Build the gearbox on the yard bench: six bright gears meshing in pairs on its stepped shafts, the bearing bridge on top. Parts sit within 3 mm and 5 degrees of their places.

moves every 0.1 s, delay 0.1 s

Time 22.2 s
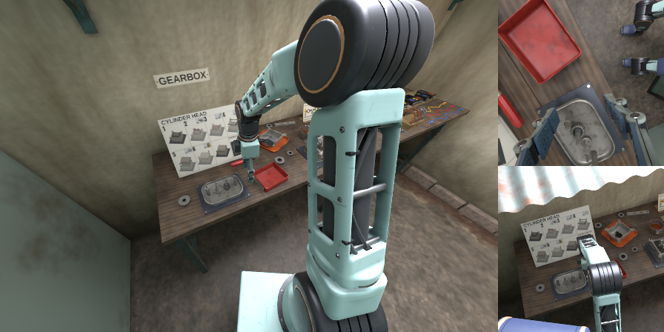C546 R493633370500600500522500402073e521512304

B518481517
B521478519
B525475522
B527473524
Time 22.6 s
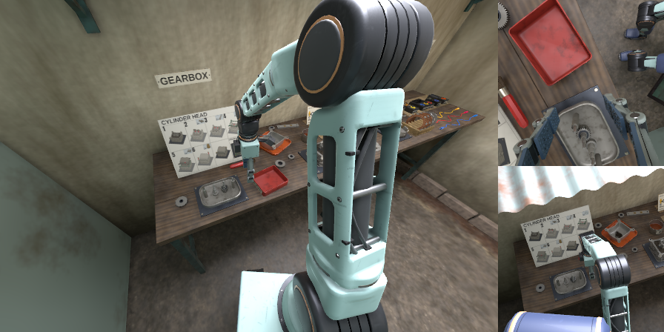C546 R493633371500600500522501402073e521512304

B529470526
B531467528
B533466529
B535465531
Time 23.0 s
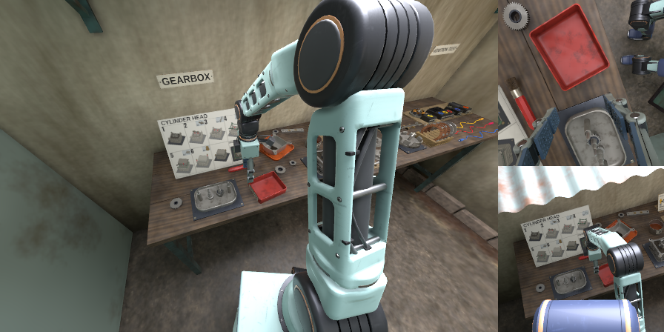C546 R493633371500600500522500402073e521512304

B536464532
B536463533
B537463533
B537463533
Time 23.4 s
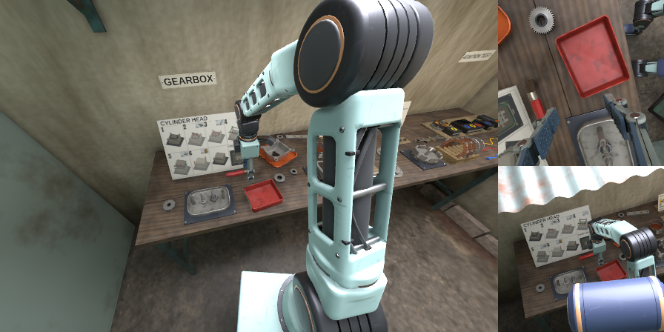C547 R493633371500600500522500402073e521512303

B537462533
B537462533
B535464532
B535465531
